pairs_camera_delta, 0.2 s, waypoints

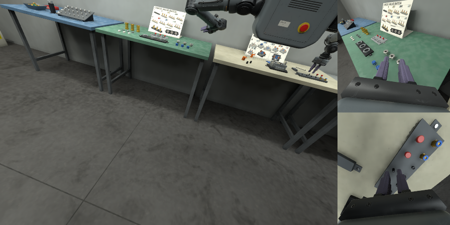R 1357 -390 1334, -16 76 63, 47 62 -63, 20. L 335 -798 1359, -58 -26 77, 79 7 61, 29. Base. Camera 1232, 16 -76 -63

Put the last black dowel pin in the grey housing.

R: position x=-2 y=+7 z=+5 | base forward=+0 left=+0 turn_left=+0.0
